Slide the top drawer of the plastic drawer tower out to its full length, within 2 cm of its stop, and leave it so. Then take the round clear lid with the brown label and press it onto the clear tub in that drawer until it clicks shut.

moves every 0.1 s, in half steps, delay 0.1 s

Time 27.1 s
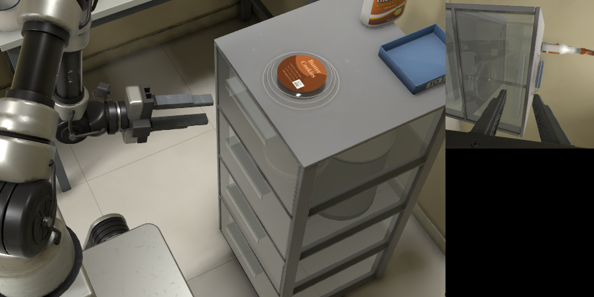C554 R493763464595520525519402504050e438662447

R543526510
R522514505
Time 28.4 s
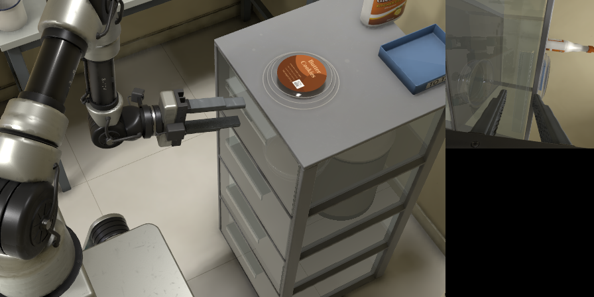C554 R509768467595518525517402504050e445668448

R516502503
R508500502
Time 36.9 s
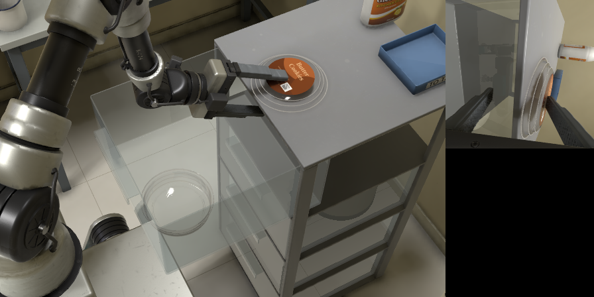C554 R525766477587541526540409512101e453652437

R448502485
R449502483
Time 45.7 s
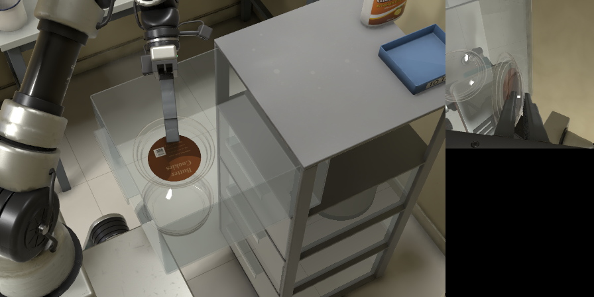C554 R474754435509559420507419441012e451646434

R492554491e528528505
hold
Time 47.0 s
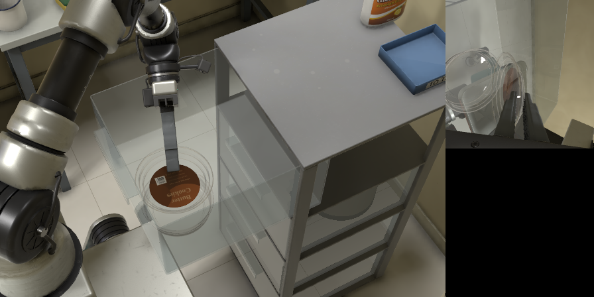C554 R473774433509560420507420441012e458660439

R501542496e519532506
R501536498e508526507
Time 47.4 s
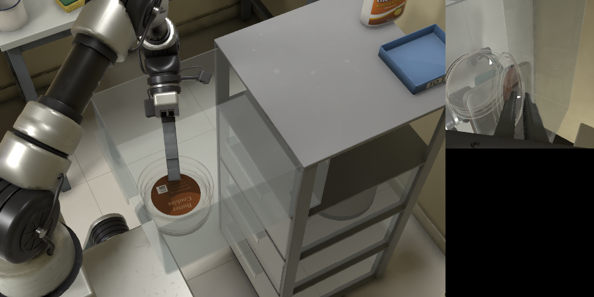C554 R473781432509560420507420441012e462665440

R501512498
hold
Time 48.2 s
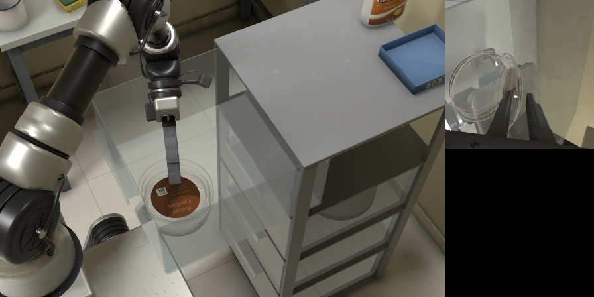C554 R473785433509563423507422438027e462666440

R495538542540500507500
R495536542542500505531
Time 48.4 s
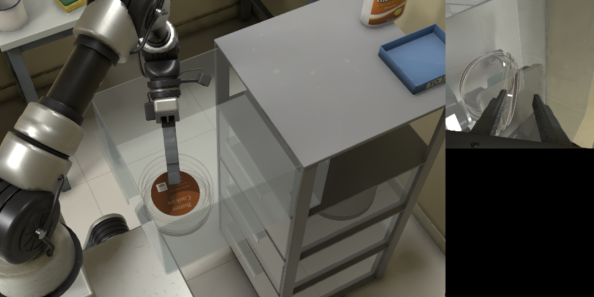C554 R473787436508570429508428431061e463664439

R493532540537500504500
R493528540527500502516
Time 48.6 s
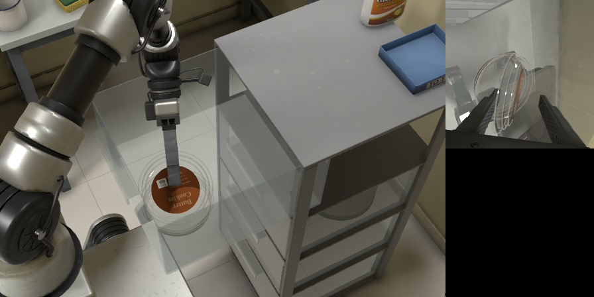C554 R472791440507578437509437423084e465661437

R495528536
R496526530
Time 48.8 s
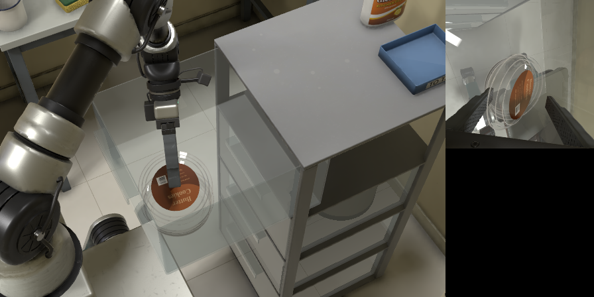C554 R471793443507583445510444417100e465659435

R496526524
R498522520502500501500
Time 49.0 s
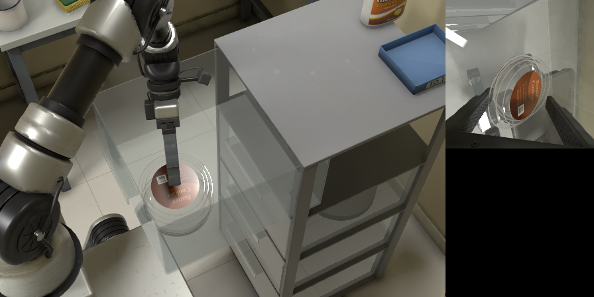C554 R471795446506584447510446416100e465661436

R499516516
R498510512
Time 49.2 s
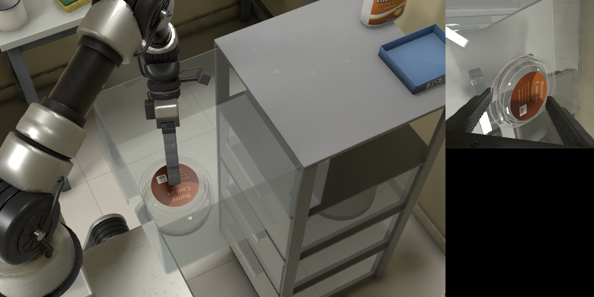C554 R471797447506585447510447416100e465663437

hold
hold
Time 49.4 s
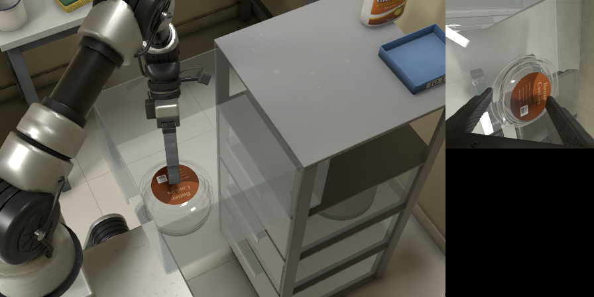C554 R471798449506585447510447416100e465665438

hold
R499500497500496500500
R498502493500492500500
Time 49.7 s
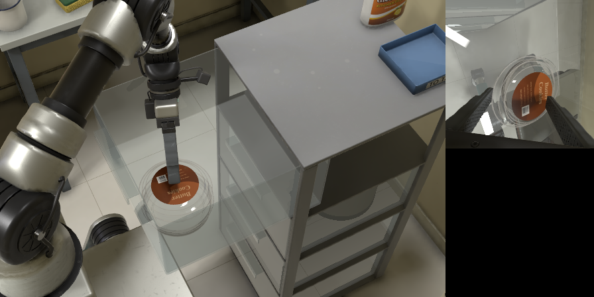C554 R471799449506585447510447416100e465665438

R497502484500490500500
R499500479500490500500
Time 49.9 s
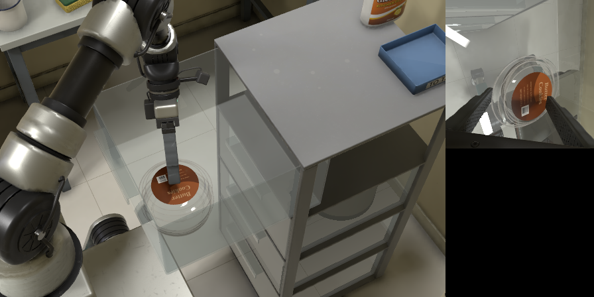C554 R471799449507585448511447416100e465665438

R502500482
R502498488
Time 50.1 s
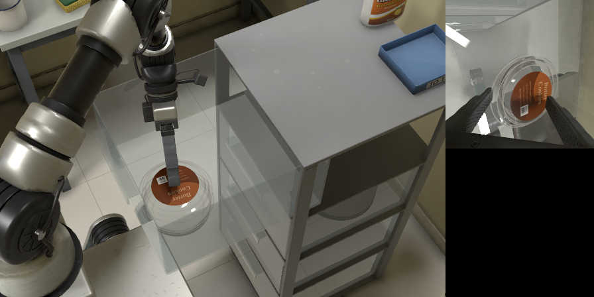C554 R470799447509585448514447416100e464664438

R500494500
R498490508
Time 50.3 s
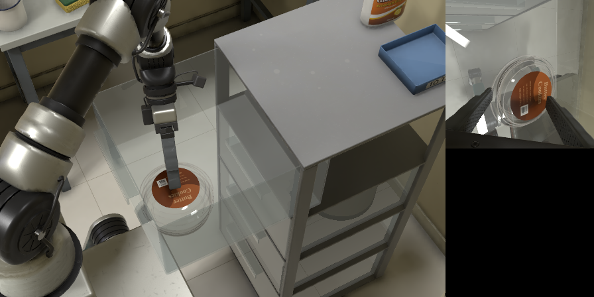C554 R470799446509585448515447416100e464663437

R498488506
R501488498
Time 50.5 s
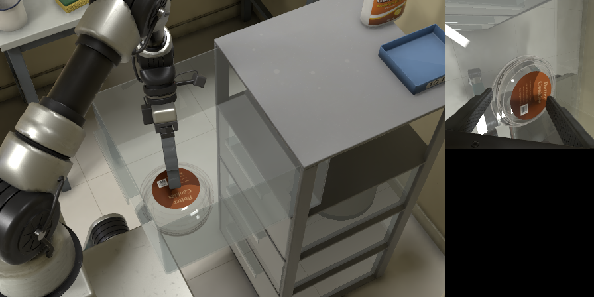C554 R470798446509585448515447416100e464663437

R502492486
R504496480
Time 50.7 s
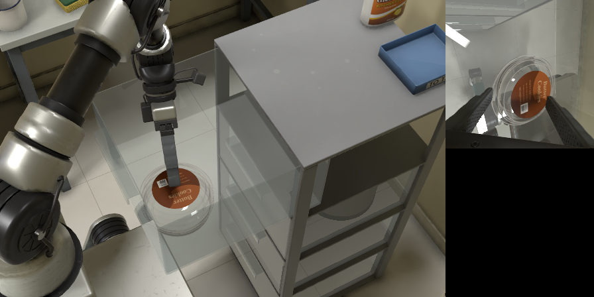C554 R470797446509585448515447416100e464662437

R504498482
R502500486
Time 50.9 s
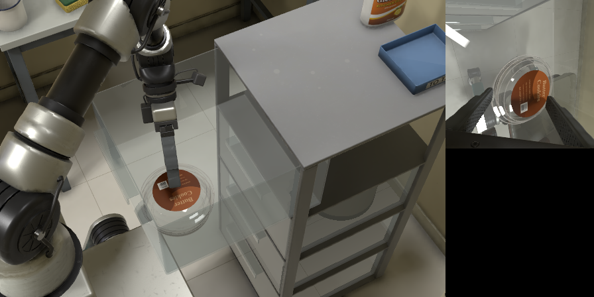C554 R471797445509585448515447416100e464661436

hold
hold
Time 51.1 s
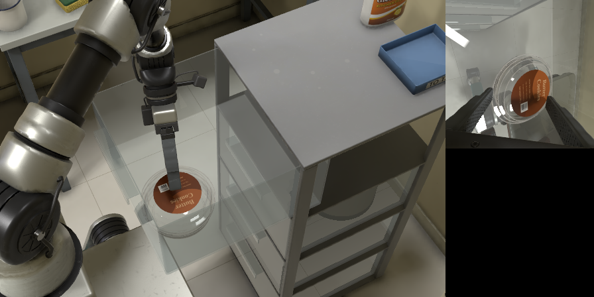C554 R471796443509585448515447416100e465660436

hold
hold
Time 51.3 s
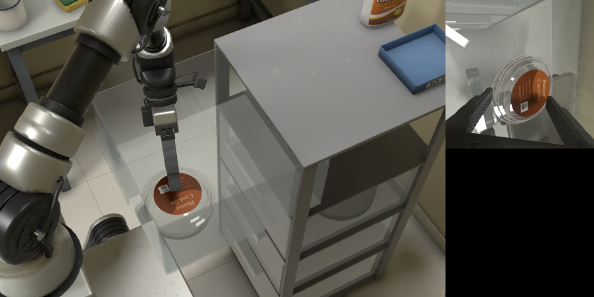C554 R471797443509585448515447416100e465660436

R500502500
R499504502
R499504508
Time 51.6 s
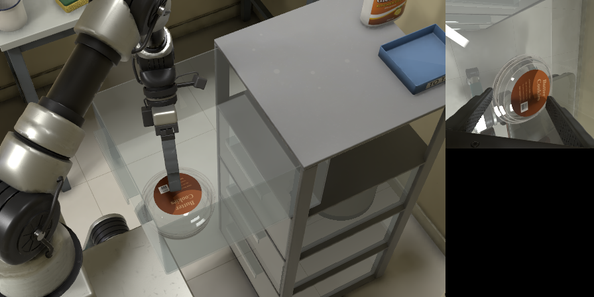C554 R471797443509585448515447416100e465660436

R499504515500504500500
R503500516500514500500
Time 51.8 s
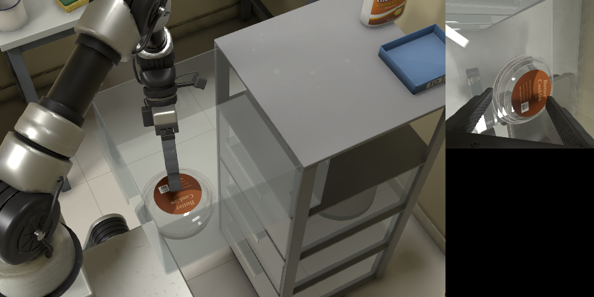C554 R471797444509585448515447416100e465661436

R508498513500524500500
R514496509500528500500e535512484
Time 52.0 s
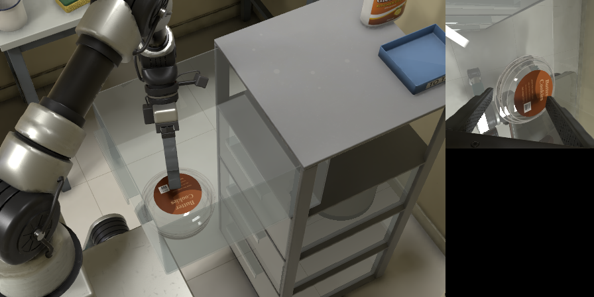C554 R471797445507585448512447416100e465662436

R513496504500526500500e538512481
R508496502500518500500
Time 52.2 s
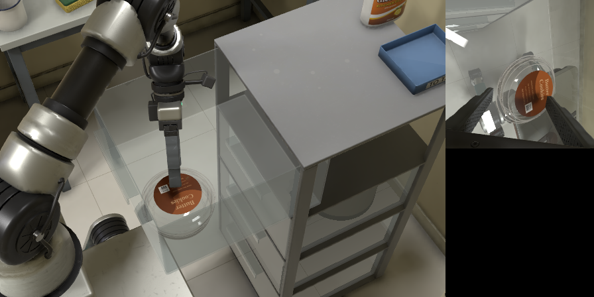C554 R472797446503585447504447415100e467663435

hold
hold
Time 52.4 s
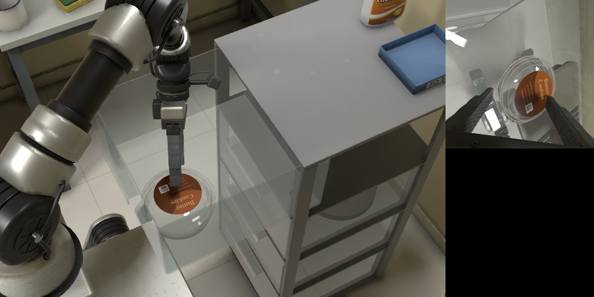C554 R473796446500585447500447415100e470664434

hold
R501500496
R500500494
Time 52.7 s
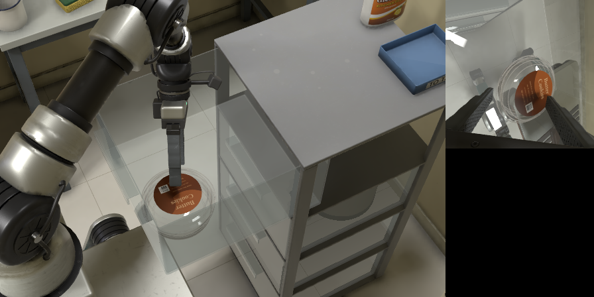C554 R473796446500585447499447415100e471664434

R502500488
R501500485
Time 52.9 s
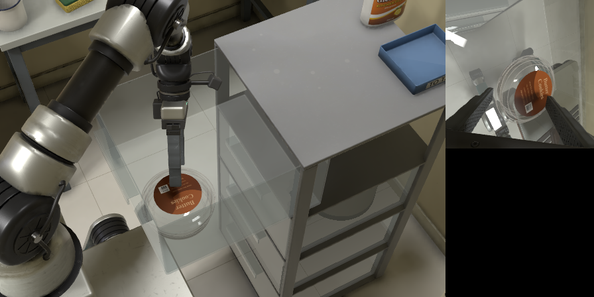C554 R473796446500585447499447415100e471663433

R500500481
R500500481
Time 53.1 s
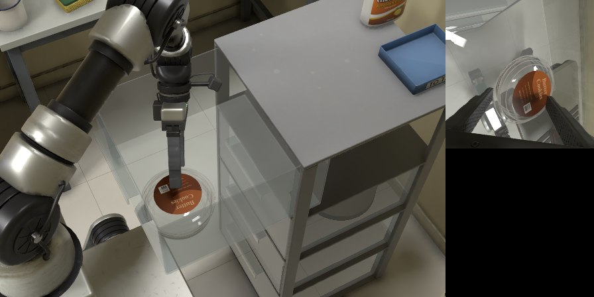C554 R473796444500585447499447415100e471663433

R499500483
R500500487
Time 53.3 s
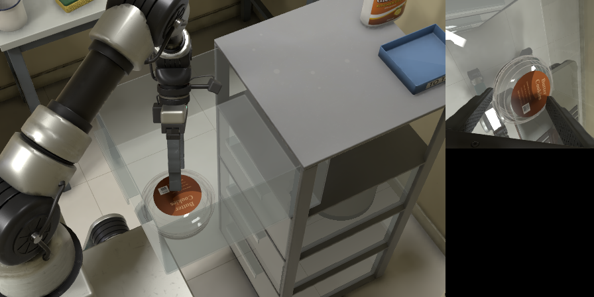C554 R473796443500585447500447415100e471662433

hold
hold
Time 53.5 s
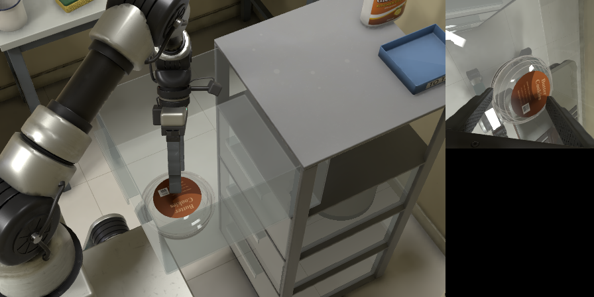C554 R473796442500585447500447415100e471662432

hold
hold
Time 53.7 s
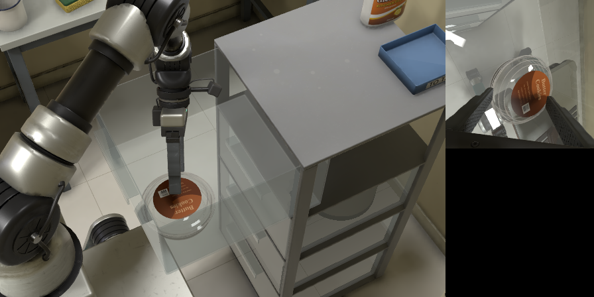C554 R473796441500585447499447415100e471661432

R501496503
R501488504
R501466504502500501500
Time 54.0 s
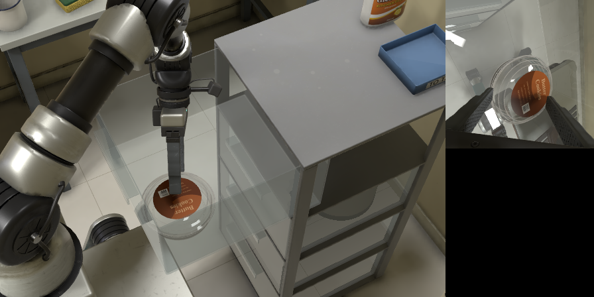C554 R473796441500585447499447415100e471661432

R501448498506500500460
R500456487519500500460
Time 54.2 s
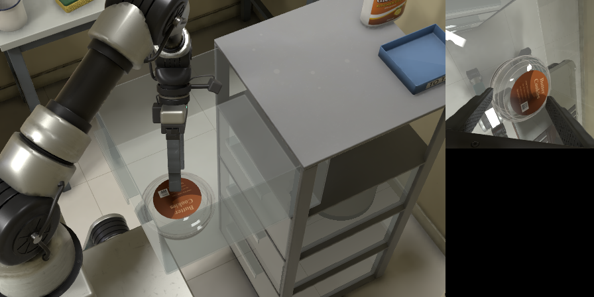C554 R473793442499585447500447415099e471660431

R501478477532500500462
R499502472542500501500
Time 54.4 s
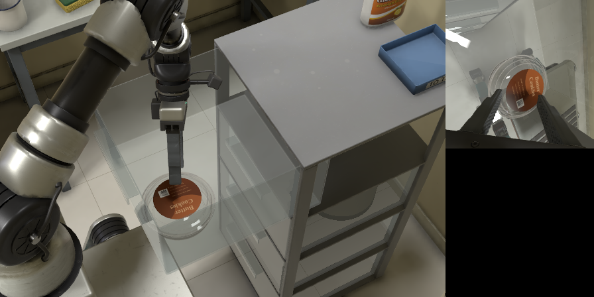C554 R473789441500588452499452412060e471655428

R499512470546500500500
R499516470549500499500
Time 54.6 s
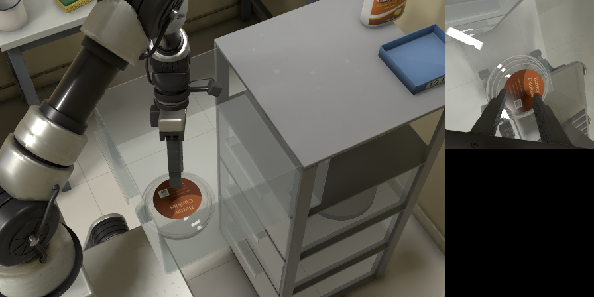C554 R473790438500593464500464407050e471648422

R499516470549500499500
R499518472546500500500
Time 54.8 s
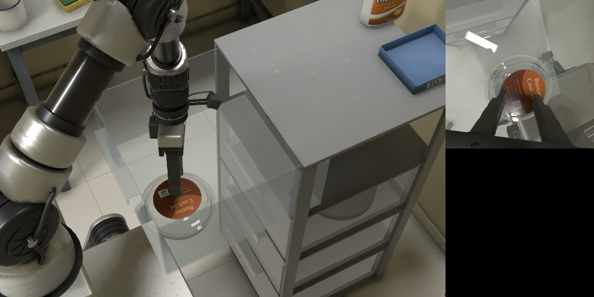C554 R473791436500597477500477403050e472643417

R497520478540500500500
R499528485527500500500
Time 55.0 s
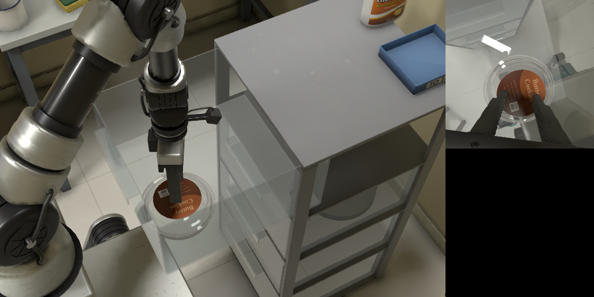C554 R473793433500600490500490400050e471639413

R498534493515500501500
R499536497
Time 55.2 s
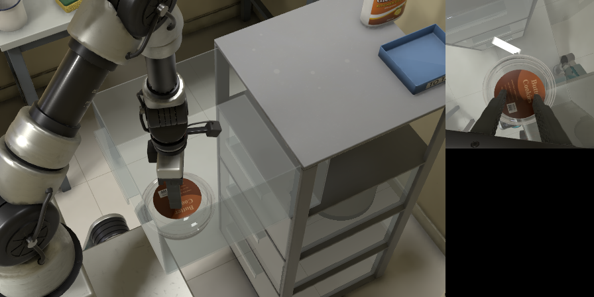C554 R473795432500600498500498400050e470638413

R500530500502500501500
R500526500
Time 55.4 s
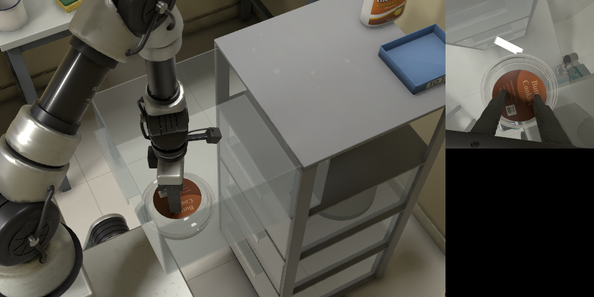C554 R473798432500600500500500400050e469640416

R500530500
R500534500
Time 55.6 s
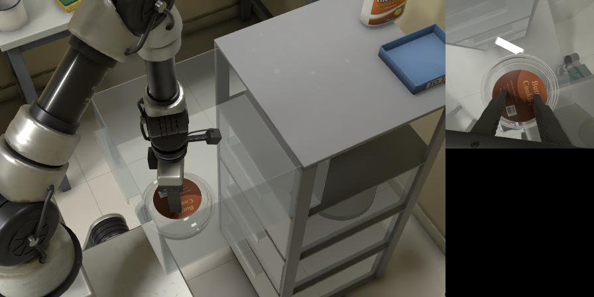C554 R473798432500600500500500400050e469640417

R500536500
R500538500
hold
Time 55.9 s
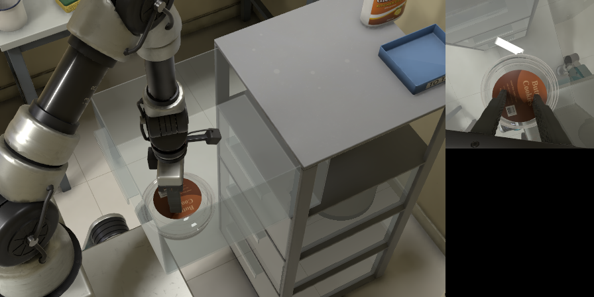C554 R473798432500600500500500400050e469640417

R501502503
hold
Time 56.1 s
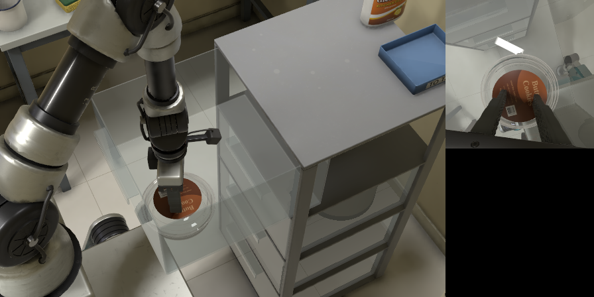C554 R473798432500600500500500400050e469640417

hold
hold
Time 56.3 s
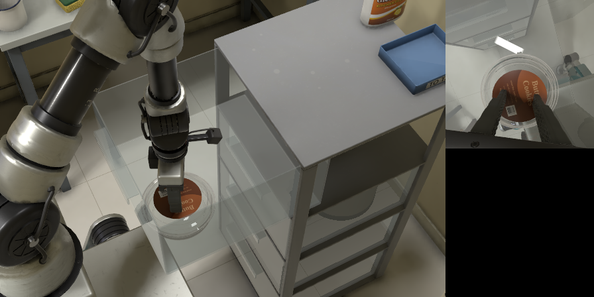C554 R473798432500600500500500400050e470640416

hold
R501502498
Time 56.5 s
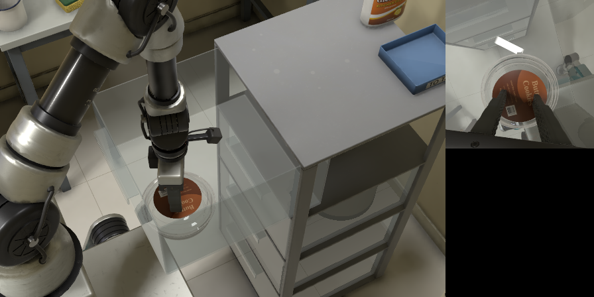C554 R473798432500600500500500400050e470640416

R501500498
R501496498
R501484498
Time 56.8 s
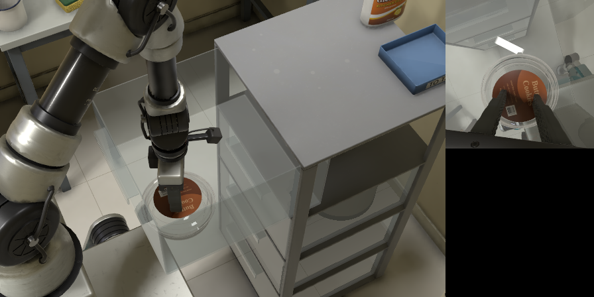C554 R473798432500600500500500400050e469640416

R502464501
R502434501496500499500
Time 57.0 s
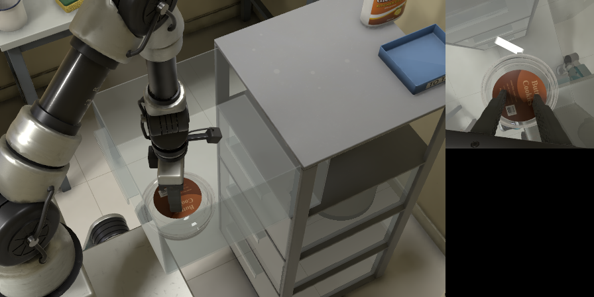C554 R473797432500600500500500400050e470640415

R503410499492500499503
R500402494479500499500
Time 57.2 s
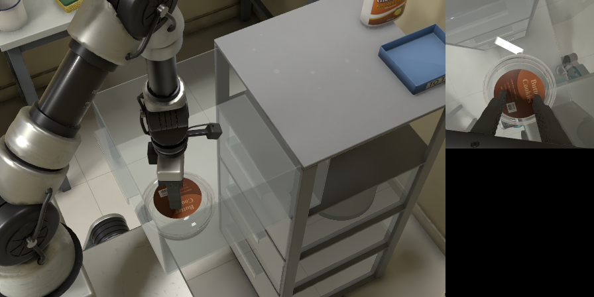C554 R473793432500600500500500400050e470636411

R499404489468500500517
R499408489460500502500
